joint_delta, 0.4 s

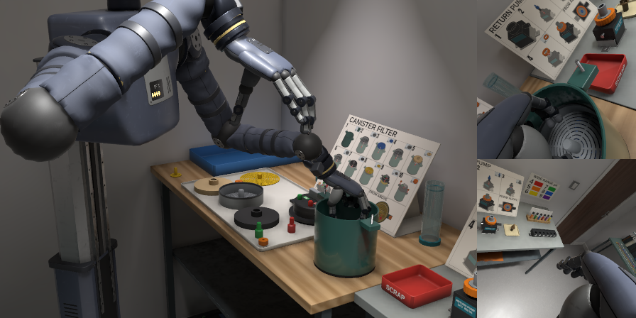R joints 75 68 -43 129 -105 99 -128, 448 -278 1361, 0 0 -100, 100 0 0, 96, tips 15 -12 123, 21 106 124, 4 106 125, -13 107 122, -28 104 102. L joints 11 32 -29 104 6 -71 48, 517 245 976, 1 0 -100, -97 -23 -1, 46, tips 15 -17 125, 24 -78 125, 7 -78 126, -10 -40 66, -22 -39 60. Torso joints 923. Base. Camera 667 -1116 1578, -29 91 -31, 95 31 -1

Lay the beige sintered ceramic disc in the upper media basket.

R500500500502500500501500 L487538560651513325561501t500501500i500499500m500499500r500500500l500500500 B500500500
